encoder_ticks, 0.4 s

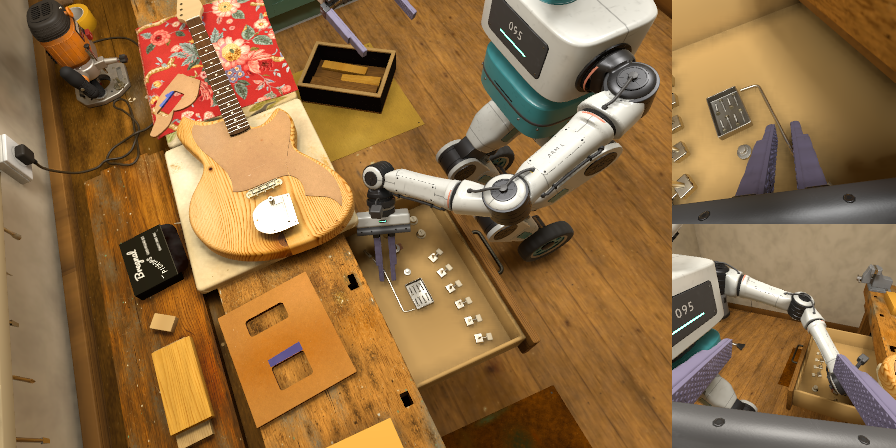R joints 75 45 -38 90 -42 91 -40, 404 -106 418, -27 89 -37, 96 25 -9, 128. L joints 75 17 -97 69 -137 100 125, 591 260 17, 25 66 -70, 93 -36 0, 18. Torso joints 200. Camera 733 645 1124, -6 -46 -88, -91 38 -13
2899,2560,1621,3076,1571,3084,1590,128,2902,2238,940,2831,494,3191,3475,18,200

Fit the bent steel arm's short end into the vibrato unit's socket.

2900,2558,1620,3074,1570,3084,1590,128,2895,2221,942,2766,496,3185,3475,18,200
